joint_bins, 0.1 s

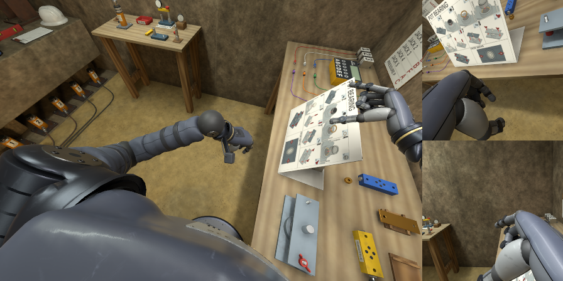R joints 28 57 -27 123 47 -31 68, 558 -157 374, 36 77 -53, 89 -12 43, 71, tips 15 -12 123, 15 104 124, 6 44 75, -10 40 66, -21 39 60. L joints 23 32 -43 127 37 -80 12, 412 60 151, 0 0 -100, -68 74 0, 18, tips 15 -23 124, 15 -70 125, 6 -44 75, -10 -41 66, -22 -39 60. Torso joints 800. Base. Camera 113 31 678, 48 24 -84, 44 -90 0

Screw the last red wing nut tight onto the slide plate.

133 139 129 126 141 125 125 136 128 131 127 128 126 127 128 128 128 128 128 128 128 128 128 128 128 128 128 128 128 128 50 128 128 128 128 128 128 128 128 128 128 128 128 128 128 128 128 128 128 128
